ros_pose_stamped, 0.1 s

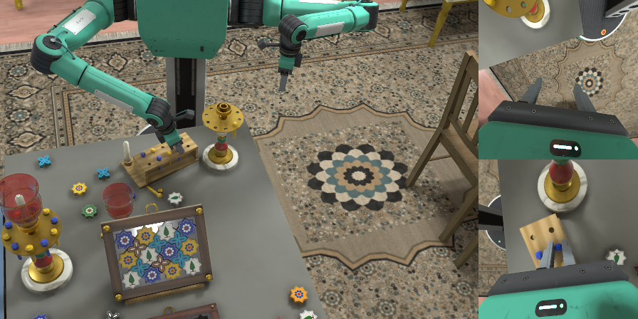R 511 10 891, -14 32 -94, 92 39 0, 16. L 385 358 1109, 1 0 -100, -98 21 -1, 65. Base. Camera 1793 105 2298, -66 6 -75, 1 100 7
right_pose: {position: {x: 0.5108, y: 0.0103, z: 0.8910}, orientation: {x: -0.541, y: -0.822, z: -0.099, w: 0.148}}
right_gripper: {position: 0.0160}
left_pose: {position: {x: 0.3852, y: 0.3580, z: 1.1085}, orientation: {x: -0.628, y: 0.778, z: -0.002, w: 0.002}}
left_gripper: {position: 0.0650}
base: {forward: 0.0000, left: 0.0000, turn_left: 0.000}

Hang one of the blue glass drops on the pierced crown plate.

right_pose: {position: {x: 0.5104, y: 0.0098, z: 0.8926}, orientation: {x: -0.541, y: -0.822, z: -0.099, w: 0.148}}
right_gripper: {position: 0.0000}
left_pose: {position: {x: 0.3850, y: 0.3580, z: 1.1086}, orientation: {x: -0.628, y: 0.778, z: -0.002, w: 0.002}}
base: {forward: 0.0001, left: 0.0000, turn_left: 0.000}
